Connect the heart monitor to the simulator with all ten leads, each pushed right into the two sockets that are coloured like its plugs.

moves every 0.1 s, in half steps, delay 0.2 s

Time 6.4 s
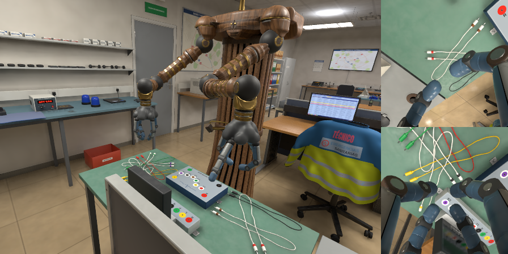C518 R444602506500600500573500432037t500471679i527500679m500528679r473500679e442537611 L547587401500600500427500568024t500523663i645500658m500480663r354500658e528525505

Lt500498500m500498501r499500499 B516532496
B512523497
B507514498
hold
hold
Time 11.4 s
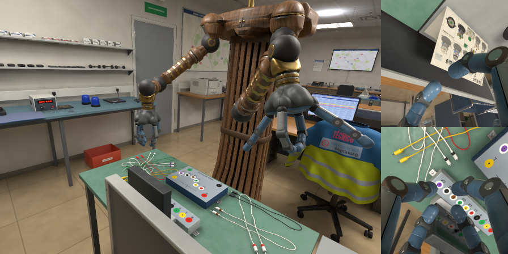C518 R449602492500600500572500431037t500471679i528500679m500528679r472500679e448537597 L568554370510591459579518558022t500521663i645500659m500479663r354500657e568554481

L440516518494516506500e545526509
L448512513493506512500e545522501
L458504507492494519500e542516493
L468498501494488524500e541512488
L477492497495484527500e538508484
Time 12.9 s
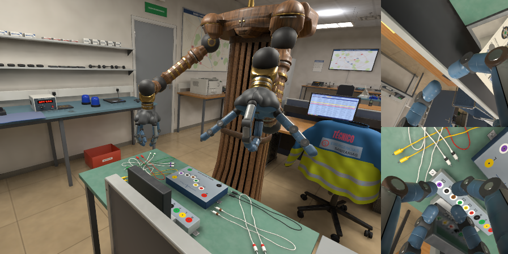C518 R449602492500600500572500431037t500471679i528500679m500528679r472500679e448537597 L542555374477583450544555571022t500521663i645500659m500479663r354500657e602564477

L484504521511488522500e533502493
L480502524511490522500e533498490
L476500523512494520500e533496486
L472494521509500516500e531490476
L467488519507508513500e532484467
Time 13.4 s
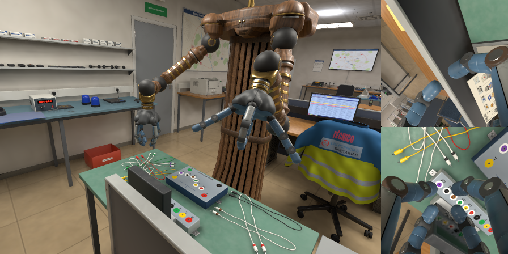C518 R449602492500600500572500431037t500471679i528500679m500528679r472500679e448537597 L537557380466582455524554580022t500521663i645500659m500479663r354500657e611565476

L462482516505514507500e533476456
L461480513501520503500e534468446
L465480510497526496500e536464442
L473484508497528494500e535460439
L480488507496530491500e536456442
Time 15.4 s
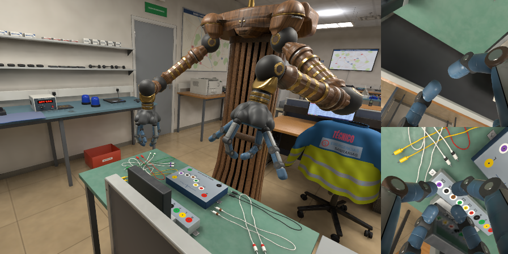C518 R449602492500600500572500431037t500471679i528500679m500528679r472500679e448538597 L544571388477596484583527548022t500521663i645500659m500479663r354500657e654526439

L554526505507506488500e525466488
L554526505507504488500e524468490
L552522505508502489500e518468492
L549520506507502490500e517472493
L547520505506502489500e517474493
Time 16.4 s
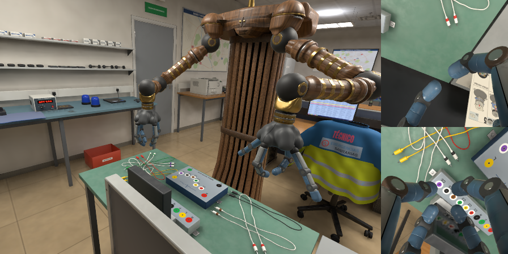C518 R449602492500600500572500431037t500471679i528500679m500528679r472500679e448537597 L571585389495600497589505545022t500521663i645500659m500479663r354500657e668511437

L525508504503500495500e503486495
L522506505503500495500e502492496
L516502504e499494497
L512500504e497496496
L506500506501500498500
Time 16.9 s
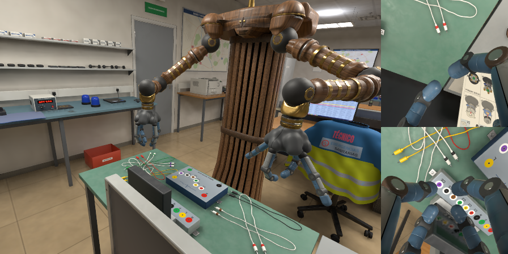C518 R449602492500600500572500431037t500471679i528500679m500528679r472500679e448537597 L577587390500600499589501545022t500521663i645500659m500479663r354500657e671508437

hold
hold
hold
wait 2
L500496504
hold
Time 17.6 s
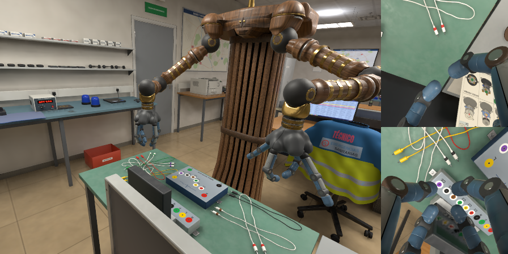C518 R449602492500600500572500431037t500471679i528500679m500528679r472500679e448537597 L578587390500600500589500545022t500521663i645500659m500479663r354500657e671508437

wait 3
R501498503 L499502502
Re497504494 L501508503e492510498
Re495508493 L500512504e495518497
Re495512493 L500516504e495520497
Re495514493 L499518502e493522496
R501496503e493516492 L501524503e493526496
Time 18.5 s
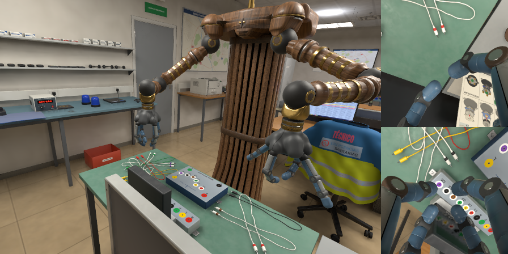C518 R449602492500600500572500431037t500471679i528500679m500528679r472500679e447539596 L578590390500600500589500545022t500521663i645500659m500479663r354500657e671511437

Re490518493 L500528504e495532497
Re490520493 L500530504e495534497
Re491522491 L501532503e495536497
Re490522490 L501534503e495538497
Re490524490 L501538503e495542497
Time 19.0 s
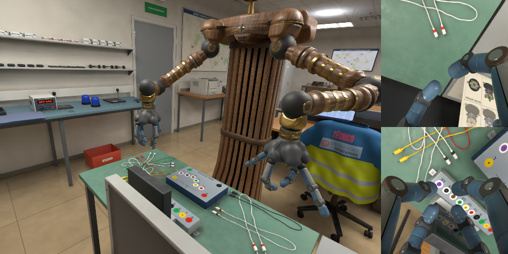C518 R449602492500600500572500431037t500471679i528500679m500528679r472500679e445545596 L578598390500600500589500545022t500521663i645500659m500479663r354500657e671519437

Re490524490 L498540504e493542496
Re490522490 L498540504e493542496
Re490522490 L501540503e494542499
Re490522490 L501542503e494544499
Re491524488 L501542503e494544499
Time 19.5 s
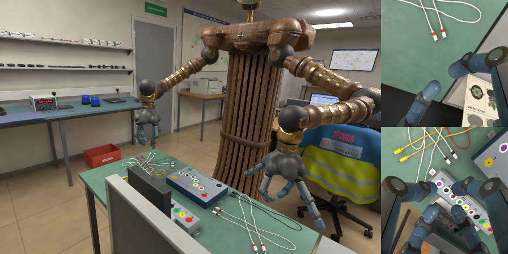C518 R449602492500600500572500431037t500471679i528500679m500528679r472500679e442552594 L578609390500600500589500545022t500521663i645500659m500479663r354500657e671530437

Re491524488 L500542504e495542497
Re491522488 L500540504e495542497
R500500504e491522488 L499538502e495542497
Re491522488 L499534502e495540497
Re491522488 L501532503e496538495
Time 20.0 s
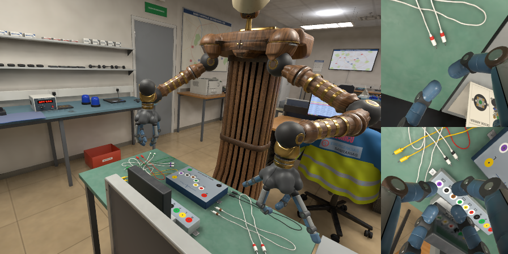C518 R449602492500600500572500431037t500471679i528500679m500528679r472500679e440559593 L578621390500600500589500545022t500521663i645500659m500479663r354500657e671542438

Re492522486 L501530503e496538495
Re492520486 L501528503e496536495
R499500502e492514489 L500524504e495528497
Re496510491 L501520503e495522497
Re498508492 L499516502e493518496
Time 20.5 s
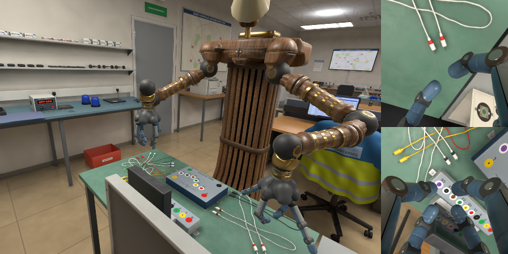C518 R449602492500600500572500431037t500471679i528500679m500528679r472500679e437564591 L578630390500600500589500545022t500521663i645500659m500479663r354500657e671551437

L499512502e493516496
R501500503 L501508503
hold
hold
hold
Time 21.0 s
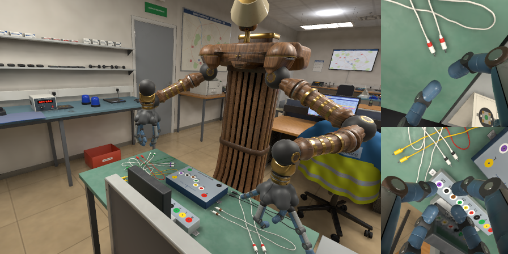C518 R449602492500600500572500431037t500471679i528500679m500528679r472500679e437566590 L578634390500600500589500545022t500521663i645500659m500479663r354500657e671554437

R533504490494498499500e493488496 L500526504t500501500m500499500
R567508477488496498500e486474497 L500554504500498500500
R589508471485496499500e479458493 L500570504
R595510467483496498500e487468486 L501570503499498502500m500499500
R598510467481494497500e507502479 L500562504
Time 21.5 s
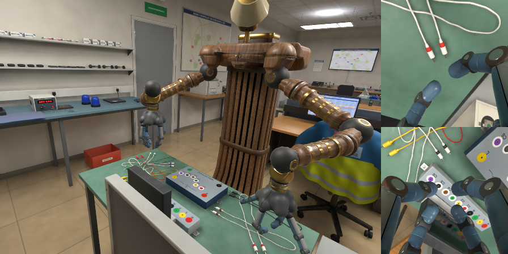C518 R461604487500600493574495432037t500471679i528500679m500528679r472500679e434561589 L578644390501600500589499546024t500522663i645500659m500478663r354500657e670559439

R600510468481494497500e521526475 L501548503
R600512468481496497500e525534470 L498526504
R597512468481496497500e526534469
R597512468481494497500e529534468
R596510466481494497500e530532466
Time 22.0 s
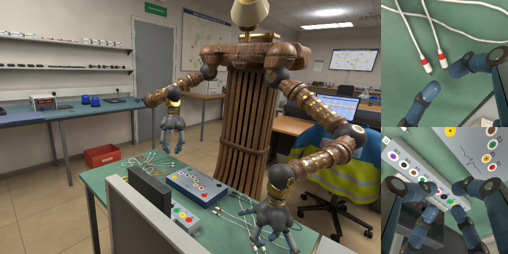C518 R488607477503597477576483437037t500471679i528500679m500528679r472500679e438565582 L578655391500600500588500547024t500522663i645500659m500478663r354500657e668564441

R598512467481494497500e533532464
R598512467481496497500e535532464
R595510467481496497500
R595510467481494497500e549544465
R595512467480494498500e553548465
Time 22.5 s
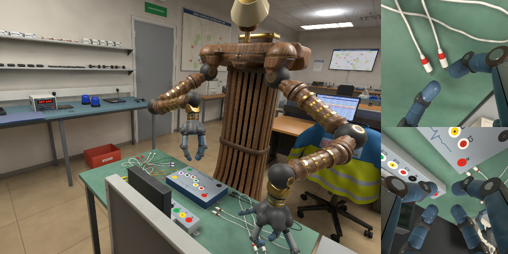C518 R514610466506592462578472445037t500471679i528500679m500528679r472500679e447573571 L578655391500600500588500547024t500522663i645500659m500478663r354500657e668564441

R596514466480496498500e550538466
R593522462481496497500e548530467
R585530460481496497500
R572536459482496499500
R557538463485496499500
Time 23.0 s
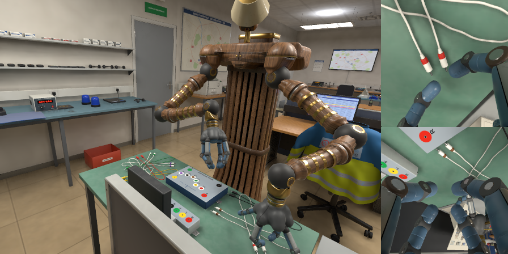C518 R540615455510585448580462454037t500471679i528500679m500528679r472500679e461583562 L578655391500600500588500547024t500522663i645500659m500478663r354500657e668564441

R532524479489496499500
R507508495
hold
R498500504
hold
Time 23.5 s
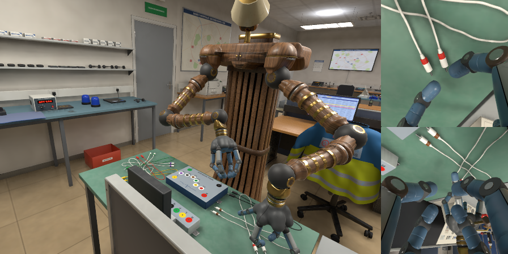C518 R548621449512581443581459459037t500471679i528500679m500528679r472500679e466587560 L578655391500600500588500547024t500522663i645500659m500478663r354500657e668564441

hold
hold
R498498504
L501498503
hold
hold
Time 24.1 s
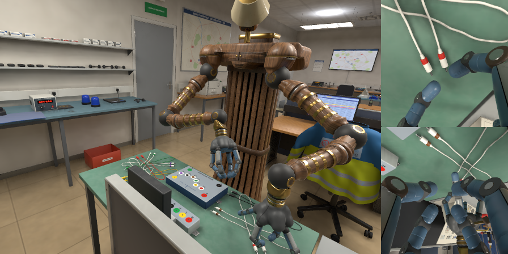C518 R548621449512581443581459459037t500471679i528500679m500528679r472500679e466587560 L578655391500600500588500547024t500522663i645500659m500478663r354500657e668564441

L499514502500498500500
L499530502
R499500502 L501538503500498500500
L501538503
L501530503
L499518502
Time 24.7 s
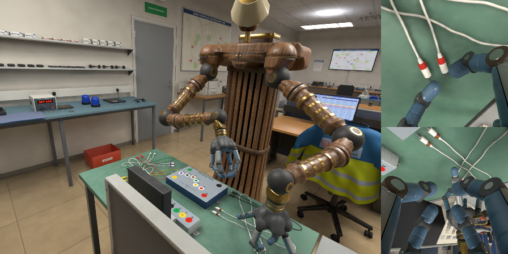C518 R547621449512581443581459459037t500471679i528500679m500528679r472500679e466587560 L578662390500600501588500548024t500522663i645500659m500478663r354500657e666568442

L499506502
hold
L501498503
Lt500497500m500503500
Lt500495500m500505500
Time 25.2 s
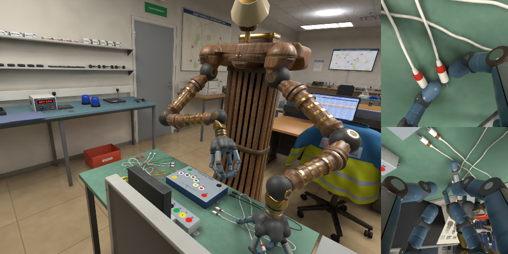C518 R548621449512581443581459459037t500471679i528500679m500528679r472500679e466587560 L578666390500600500588500548024t500522663i645500659m500478663r354500657e665570443

hold
Lt500495500m500505500
Lt500495500m500505500
Lt500495500m500505500
Lt500500499m500501499
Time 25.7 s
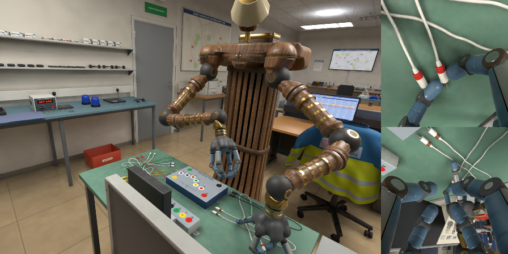C518 R548621449512581443581459459037t500471679i528500679m500528679r472500679e466587560 L578666390500600500588500548013t500516663i645500659m500483663r354500657e665570443

Lt500495495i499500501m500509492r504500503
Lt500489490i495500504m500518484r507500506
Lt500486488i491500507m500522481r508500506
Lt500488490i491500507m501519484r508500506
Lt500490493i492500506m501516488r508500506
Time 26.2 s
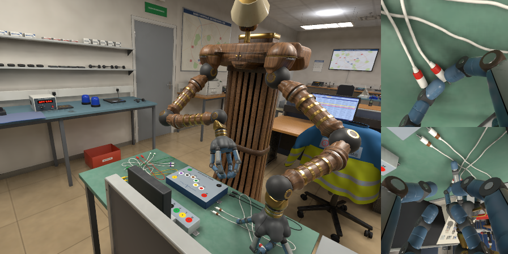C518 R548621449512581443581459459037t500471679i528500679m500528679r472500679e466587560 L578666390500600500588500548006t500513661i642500661m499487661r358500661e665570443

Lt500494496i492500506m501511493r508500505
Li492500506m501510493r508500505
Lt500492495i492500506m501513491r508500505
Lt500490493m501515488r508500505
Lt500489492i492500506m501517487r508500505
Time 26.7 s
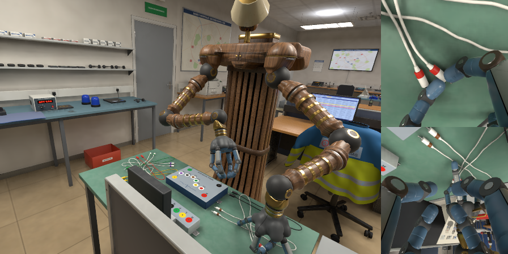C518 R548621449512581443581459459037t500471679i528500679m500528679r472500679e466587560 L578666390499600501588500548005t500513661i637500665m499487661r366500667e665569442

Lt500487490m501520484r508500505
Lt500486488m501522481r508500505
Lr508500505
L501500503r508500505
L500482504r508500505
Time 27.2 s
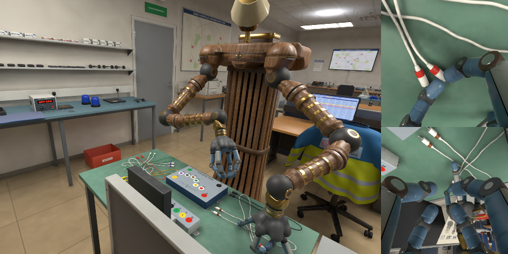C518 R548621449512581443581459459037t500471679i528500679m500528679r472500679e466587560 L578665390499600501588500548005t500512662i636500666m499487662r368500668e665569442

L498460504e504480488
L496434503501502503500t500487490m501521483r509500505e512470486
L495414502504506509500t500489492i498500501m501517486r509500504e519466490
L490400501509512516500t500491493m501515488r509500504
L486396501512514520500t500489491m501518486
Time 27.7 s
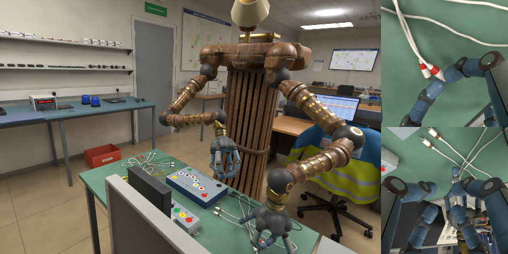C518 R547621449512581443581459459037t500471679i528500679m500528679r472500679e466587560 L578655391498600501588501547005t500512662i629500671m499487662r378500674e669564441

L482396504513516523500t500488490i498500501m501520484
L478396504513516523500t500487489i497500502m501522482e511474492
L474396506513516523500t500486488i496500502m501523480e506474489
L473398508513516523500e499476488
L470400509514516524500i499500500e493480487
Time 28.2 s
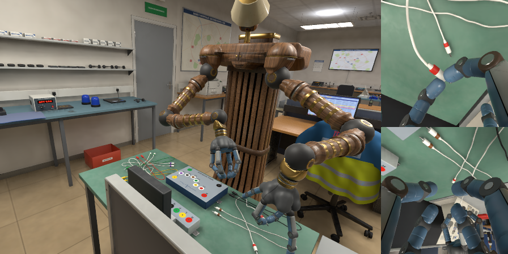C518 R548621449512581443581459459037t500471679i528500679m500528679r472500679e466587560 L572627391480597512592515535005t500512662i626500673m499487663r385500677e674556440

L470398509514516524500i498500501e489484487
L469398511513514523500i496500502e485486485
L470398509513514523500e484484484
L470398509512516525500e480484482
L475398509512516525500e478484481
